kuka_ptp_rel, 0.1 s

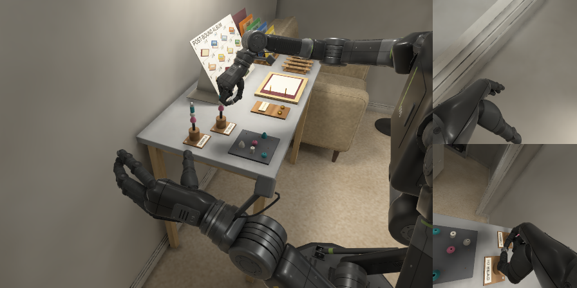R joints 66 38 -58 83 84 -69 -26, 549 -146 138, 0 1 -100, 46 89 0, 3, tips 18 34 106, 19 58 108, 7 45 63, -10 43 56, -22 42 51. L joints -3 35 24 125 45 -23 75, 475 362 336, 76 -65 5, -60 -73 -32, 96, tips 15 12 123, 21 -106 124, 4 -106 125, -13 -107 122, -28 -104 102. Torso joints 317. Base. Camera 221 640 662, 34 -69 -64, -90 -43 -2

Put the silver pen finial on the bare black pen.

R: PTP_REL {A1 1.67, A2 -2.11, A3 0.15, A4 -5.03, A5 1.99, A6 -2.81, A7 -6.21}
R: GRIP(0.0)
